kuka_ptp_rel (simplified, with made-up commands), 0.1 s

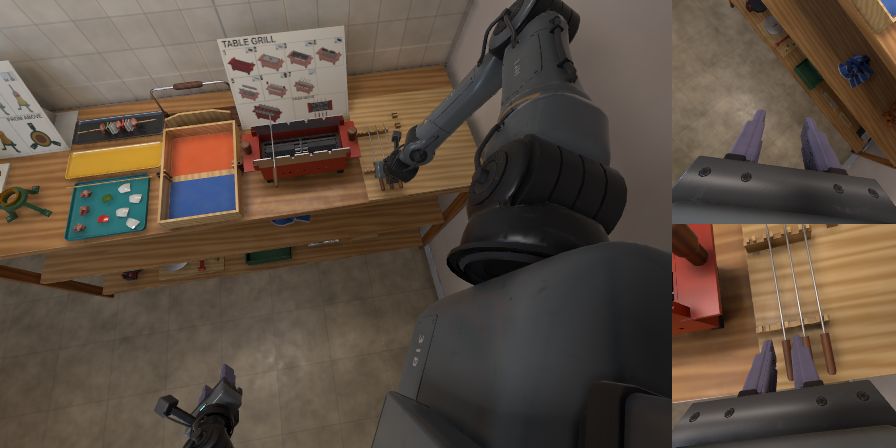R joints 9 85 -79 103 -3 -43 -34, 222 -595 95, 26 -43 -86, -86 -51 0, 23. L joints 62 51 -103 123 -33 -48 -65, 388 125 211, 43 -25 -87, -35 -93 10, 46. Torso joints 785. Base. Head -69 69. Camera 180 -52 932, 13 -34 -93, -93 -36 0

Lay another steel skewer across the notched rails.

R: PTP_REL {A1 -0.22, A2 -1.88, A3 -0.14, A4 -2.29, A5 0.69, A6 0.43, A7 -0.59}
